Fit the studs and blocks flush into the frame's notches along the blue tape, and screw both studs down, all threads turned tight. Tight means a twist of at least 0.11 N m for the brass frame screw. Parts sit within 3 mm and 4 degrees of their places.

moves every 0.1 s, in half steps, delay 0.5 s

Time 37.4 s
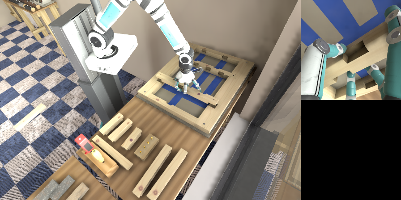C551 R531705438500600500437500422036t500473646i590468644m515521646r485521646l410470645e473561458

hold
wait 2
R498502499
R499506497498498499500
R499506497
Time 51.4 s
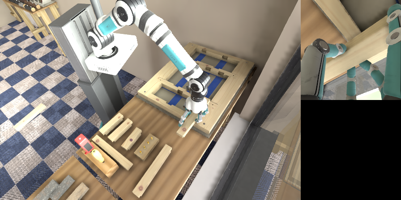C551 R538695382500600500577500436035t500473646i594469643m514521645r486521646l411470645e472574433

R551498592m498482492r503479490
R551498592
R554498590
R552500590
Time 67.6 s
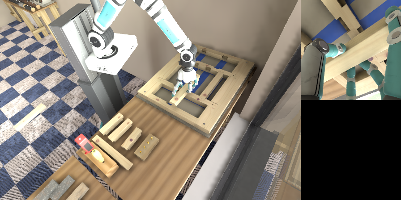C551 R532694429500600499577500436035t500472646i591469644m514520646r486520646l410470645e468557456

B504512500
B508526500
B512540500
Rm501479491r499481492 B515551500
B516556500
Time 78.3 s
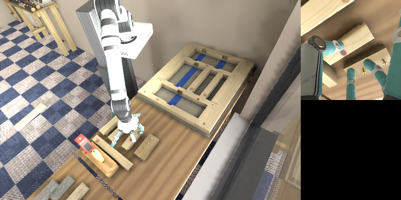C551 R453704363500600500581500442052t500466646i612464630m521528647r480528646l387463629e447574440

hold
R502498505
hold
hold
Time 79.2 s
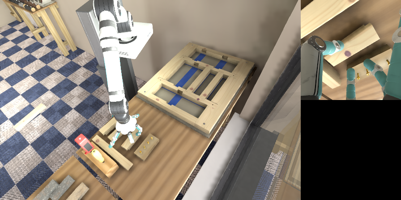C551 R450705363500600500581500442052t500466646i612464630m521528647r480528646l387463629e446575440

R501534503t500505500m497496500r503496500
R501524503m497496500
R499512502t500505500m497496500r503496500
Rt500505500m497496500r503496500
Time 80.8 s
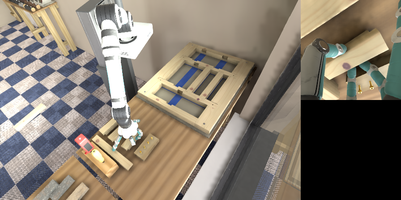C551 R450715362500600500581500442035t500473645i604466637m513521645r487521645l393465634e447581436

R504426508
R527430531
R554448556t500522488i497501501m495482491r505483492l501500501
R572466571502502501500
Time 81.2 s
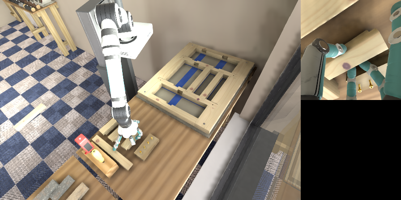C551 R450714362500600500581500442035t500473646i598468641m513521646r487521645l396466637e447581436

R578478578i497501502m496482491
R577486580500502500500
R577488580501502498500
R577490580501502498500
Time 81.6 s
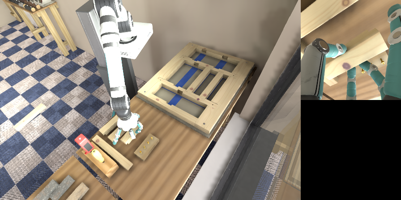C551 R454700367500600499581499442035t500473646i594469643m513521645r487521645l400467640e447572442

R579492581501504498500i500500499m496482491r504483492
R578492582
R577494580500502500500
R577496580500502500500i499500500m497481491r503482492
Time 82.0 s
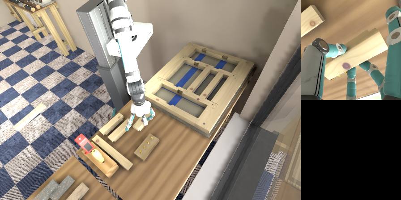C551 R471696383500600499580500440035t500473646i591470645m513521645r487521645l401467640e455562452

R577498580
R577498580503502499500
R576502577501504498500
R568508570m498481492r502482493
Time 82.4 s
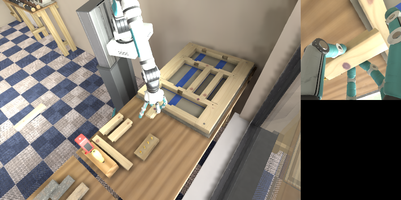C551 R488695400500600500579499439035t500473646i590471645m514521645r486521645l401467640e462556461

R557514560
R534520536
R513522516
R501514503
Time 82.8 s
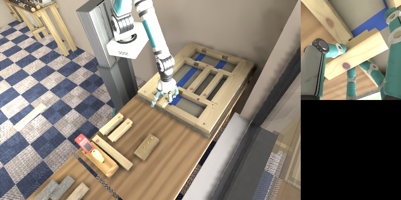C551 R505695417500600500578500437035t500473646i589471645m514521645r486521645l401467640e470553469

hold
Rm499481492r501482492
hold
R497498501
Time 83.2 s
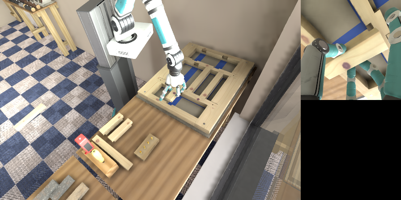C551 R515698427500600499577499437035t500473646i589471645m514520645r486521645l401467640e477553473

hold
hold
R496498499
Rm500481492r500482492
hold
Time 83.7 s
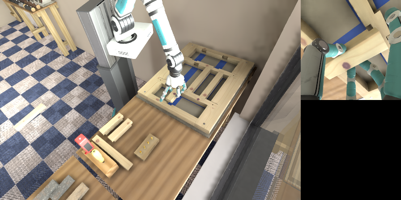C551 R516700427501600499577499437035t500473646i589471645m514520645r486520645l401467640e478554472

hold
R499504502501500503500r499482493
R501510503
R502510501499500502500
R500508500
R497510501m501482493r498482493
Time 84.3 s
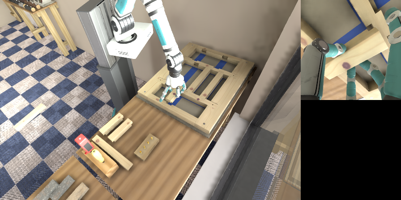C551 R516700427501600499577499437035t500472646i589471645m515520645r486520645l401467640e477554472

R497514501
R497516501
R499518502
R500514500
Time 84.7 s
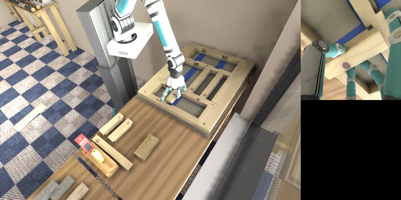C551 R516702427499600500577501437035t500472646i589471645m515520645r486520645l401467640e479555471

R500508500
R499502502
R499500504t500524487m502481493r497482493
R497500503
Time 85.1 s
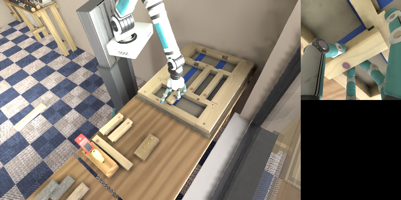C551 R516705427499600500577501437035t500472646i589471645m515520645r486520645l401467640e480557469

R496500500
hold
R496500499
R498500499
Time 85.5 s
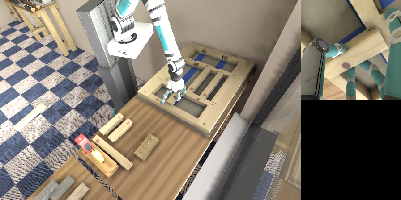C551 R516708427499600500577501437035t500472646i589471645m515520645r486520645l401467640e481559468

R501500498
R500500500m503481493r496482494
R499500502
hold
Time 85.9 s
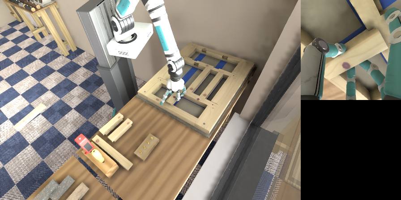C551 R516708427499600500577500437035t500472646i589471645m515520646r486520645l401467640e481559468

R497500501
hold
hold
hold
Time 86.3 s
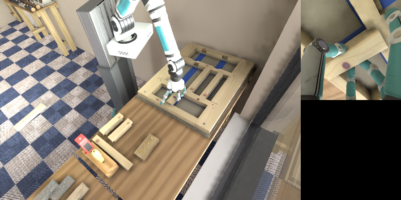C551 R516708427499600500577501437035t500472646i589471645m515520646r486520645l401467640e482559468

R498502499t500519490m505486495r495486495
R498506499t500515493i499501501m505489497r495490497
R497508501t500512495m504492498r495493498
R497508501t500510496m504494499r496495499
R499510502t500509496m503496499r497496499
R499512502t500506497i499501501m502497499r498497499
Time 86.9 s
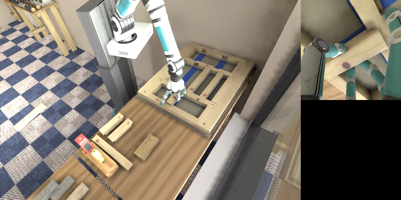C551 R516709427499600500577500437035t500472646i589471645m515520646r485520646l401467640e482559468

R497512501t500502500i499501500m500499500r500499500
Rt500499500i500501500m499500500r501500500
Rm499500500r500501500
Ri499501501m500500499
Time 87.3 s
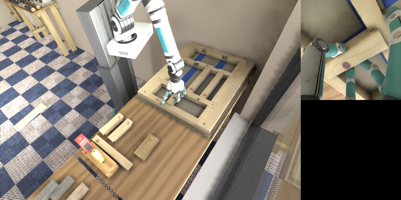C551 R516710427500600501577501437038t500472646i591470644m516521646r484521646l401467640e482560467

Rt500500499m501501500r499501500
Rt500499500r498501500
Ri498502502
Rt500499500i497502502m501501500r499501500
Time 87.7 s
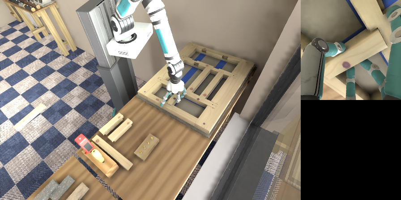C551 R516711427500600502578501437040t500470647i592469643m516522647r484522646l400467640e482561466

Ri497503502l502501501
Ri496503502
Rt500501500i496503503
Rl503501502
Ri495504503
R497498503
R497488503
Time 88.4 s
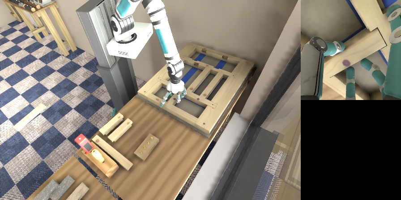C551 R516711427500600502578501437044t500468646i592469643m517523646r482523646l400467640e482561466

R494466498t500498500i500502501m502503500r498503500l500500501
R489444489496502500500t500497500i509498495m503504500l491497494
R471448464491502497500i512495493r498503500l489496491
R451468437486500493500i512495492r499502500
R437482423479500488500i512495491l493498494
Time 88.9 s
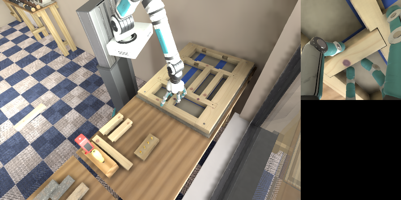C551 R516710427500600502578501437044t500469646i591470644m517523646r482524646l401468640e482561466

R431488421473502486500i511496492l495499496
R427492426473502488500i508497493
R425494432473502492500i505498495l496499497
R420494434478502496500i502499498l496499497
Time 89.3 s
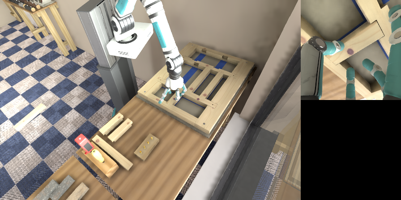C551 R515702425500600499577499436049t500467647i594471643m519526646r481526646l398467638e477555470

R416496439483502500500i504499496l496499496
R413498442489504502500i504499496l497499497
R411500448495504507500l496498496
R405500452504502508500i502499498l496498496
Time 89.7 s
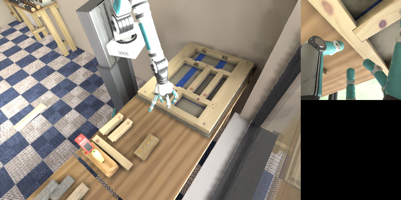C551 R499699407510598481576480438051t500466646i611464631m520527646r480527646l393465634e467553468

R403502456509502510500
R401504461516504508500
R402506466522502508500i503499497
R402506472527502508500
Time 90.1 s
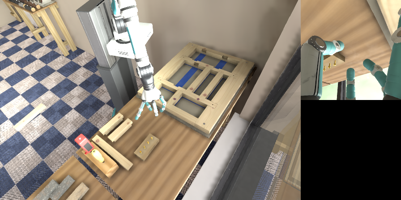C551 R482698393510594468574471439052t500466647i611464631m520527646r480527646l391465633e459553464

R400510478530502507500
R408514483526502503500
R421516488519500501500
R446516495510500502500
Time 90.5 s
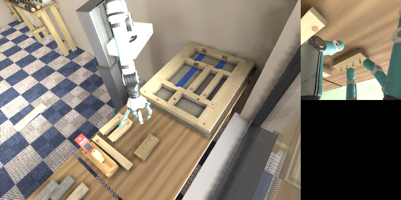C551 R461699383504597475575480436052t500466646i611464631m520527646r480527646l388463630e451556458

R468514501
R487508501
hold
R502500501500500500500
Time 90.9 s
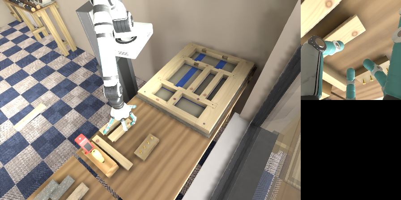C551 R440702378501600495574496433052t500466646i611464631m520527646r480527646l388463630e441563449

R501498503
R499498502
R499506502
R502518501
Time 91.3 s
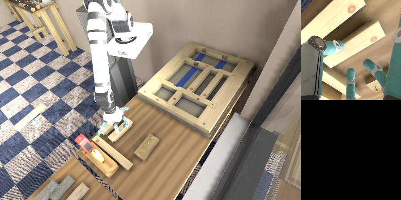C551 R432705377500600500574500433052t500466647i611464631m520527646r480527646l388463630e437567446

R502530501
R501538503t500501500i502500498l499500499
R500536504t500504500m498497500r502497500
R501528503t500505500m497496500
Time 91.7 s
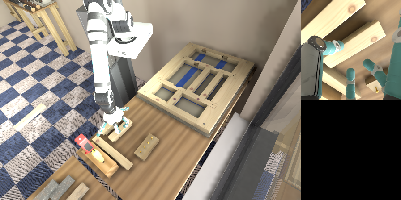C551 R432705377500600500574500433052t500466647i611464631m520527646r480527646l388463630e437567446

R501516503t500505500i502499498r503497500
Rt500505500m497496500r503497500
R499498502t500505500m497496500r503497500
Rt500499500m501500500r502497500
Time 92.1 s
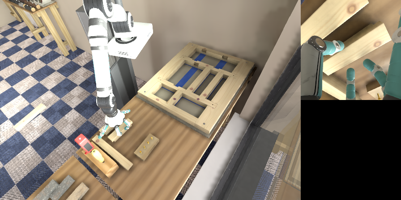C551 R432711377500600500574500433051t500466646i611464631m520527646r480527646l388464630e437571443

Rt500507497i501500499m497495498r503496498l499500499
Rt500516492i498501502m492489493r507490494l501500501
Rt500524487i495501504m488483490r511484491l504501504
Rt500523487i493502506m488483490r510484491l506502505
Ri493502506m490483491l507502506
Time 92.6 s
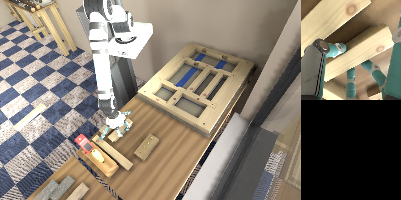C551 R432715377500600500574500433041t500472647i611464631m517524647r483524646l389464631e437573441

Ri494502505m492483491r508484492
Rm493482491l507502505
Ri497501502r507483491
hold
R501490503
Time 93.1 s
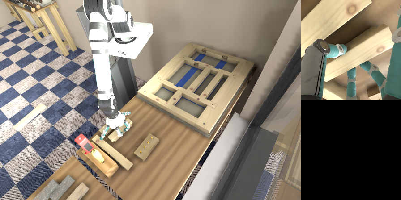C551 R432715377500600500574500433036t500474646i607465634m514522645r486522645l392465634e437573441

R501476503i498501501m493482491r506483492l502502502
R501450503i497501502m494482491
R503428503i496501502
R530434522
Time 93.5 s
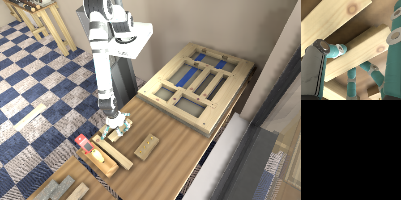C551 R432715377500600500574500433036t500474646i601467639m514522645r486522645l397466637e437573441

R564454547i497501502m494481491r505483492
R583472563i496501502r505482492
R589482565
R591488566i498501501m495481491
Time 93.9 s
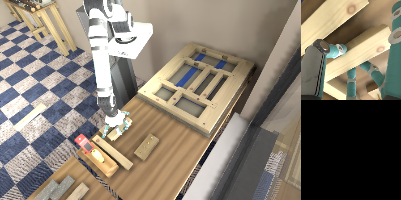C551 R432710377500600500574500433036t500474646i598468641m514522645r486522645l402468641e437570444

R588490567i498501501
R588492567
R590492568501498498500
R590492568r504482492
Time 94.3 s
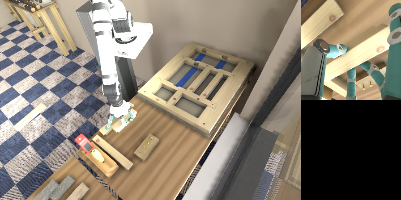C551 R441700384500600500574500433036t500474646i595469643m514522645r486522645l401468640e443560453

R588492567
R588494567500498500500i499500500m496481492
R588494567
R589494565
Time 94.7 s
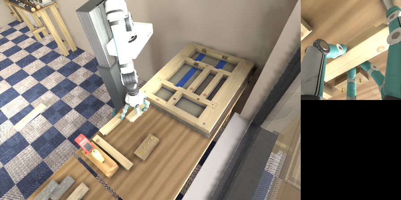C551 R463697399500600500574500433036t500474646i591470644m514522645r486522645l401468640e452554461

R589494565
R589494565i499500500m497481491r503482492
R588496567501498498500
R588496567
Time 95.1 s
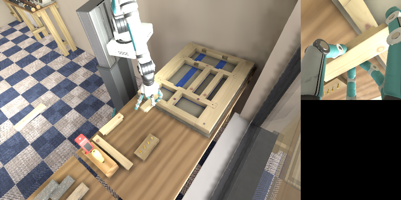C551 R483696414500600500575500434036t500474646i590471645m514522645r486522645l401468640e461550468

R589496565
R589496565
R590496563503498499500r502482492
R590496563
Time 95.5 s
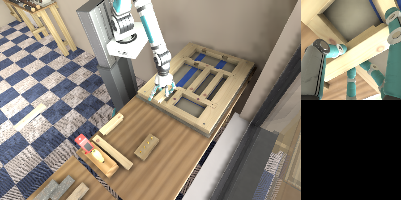C551 R502695428500600499575500434036t500474646i590471645m514521646r486522645l401468640e469549476

R587496564
R587496564m498481492r502482492
R589496565501498498500
R589498565
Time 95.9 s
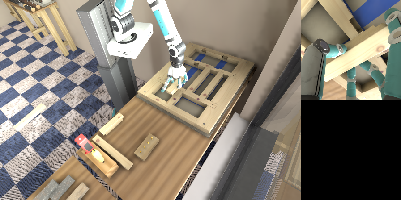C551 R522695442500600499576500435036t500474646i589471645m514521645r486521645l401468640e478549482

R587498564
R587498564
R587498564m499481492r501482492
R590498563501498498500
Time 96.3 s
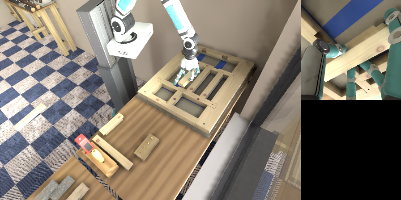C551 R541694456500600500576500435036t500473646i589471645m514521645r485521645l401468640e487552488

R588498563
R587500564
R587500564
R587502564501498498500m500481492r500482493
